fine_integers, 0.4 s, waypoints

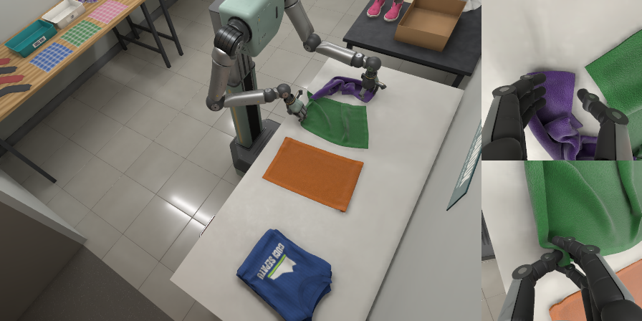R 361 -72 847, 38 21 -90, 92 0 39, 0, tips 0 -7 142, 23 -5 144, 0 11 149, -23 -7 141. L 605 245 850, 2 9 -100, -29 -95 -9, 50, tips 0 35 145, 23 -33 147, 0 -33 147, -23 -33 147. Base. Camera 885 -1110 2266, -40 37 -84, 82 56 -14
36149,-7200,84739,20354,21218,6330,0,0,-686,14209,2303,-530,14406,0,1073,14943,-2303,-735,14114,60532,24470,85032,-30146,4488,-152,5039,0,3467,14506,2303,-3317,14686,0,-3342,14659,-2303,-3329,14699,0,0,0

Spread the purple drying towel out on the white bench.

36145,-7192,84736,20351,21221,6321,0,0,892,13218,2303,-1218,14011,0,-1045,13957,-2303,-768,14098,60215,24458,82390,-30167,4540,-186,5022,0,3429,14502,2303,-3297,14684,0,-3241,14655,-2303,-3223,14695,-9,-8,0
